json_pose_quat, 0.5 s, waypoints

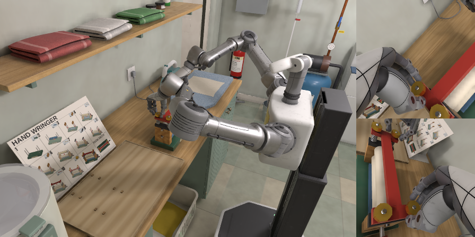R 614 -148 1059, 1 -2 -100, 66 75 -1, 31, tips 15 27 134, 25 74 135, 7 74 135, -11 44 71. L 633 103 1058, -1 0 -100, -93 37 1, 31, tips 15 -27 134, 25 -74 135, 7 -74 136, -11 -43 69. Base. Camera 164 1111 1747, 28 -79 -54, -93 -35 3
{"right": {"position": [0.614, -0.148, 1.059], "rotation": [0.006, 0.353, 0.935, -0.006], "gripper": 0.031, "thumb": [0.015, 0.027, 0.134], "index": [0.025, 0.074, 0.135], "middle": [0.007, 0.074, 0.135], "ring": [-0.011, 0.044, 0.071]}, "left": {"position": [0.633, 0.103, 1.058], "rotation": [0.006, 0.561, -0.828, -0.002], "gripper": 0.031, "thumb": [0.015, -0.027, 0.134], "index": [0.025, -0.074, 0.135], "middle": [0.007, -0.074, 0.136], "ring": [-0.011, -0.043, 0.069]}, "base": [0.000, 0.000, 0.000]}

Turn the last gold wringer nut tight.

{"right": {"position": [0.616, -0.149, 1.058], "rotation": [-0.001, -0.155, 0.988, -0.003], "index": [0.025, 0.075, 0.135], "middle": [0.007, 0.075, 0.135]}, "left": {"position": [0.635, 0.101, 1.058], "rotation": [0.001, 0.898, -0.440, -0.002], "thumb": [0.014, -0.028, 0.134], "ring": [-0.011, -0.043, 0.071]}, "base": [0.000, -0.001, 0.000]}
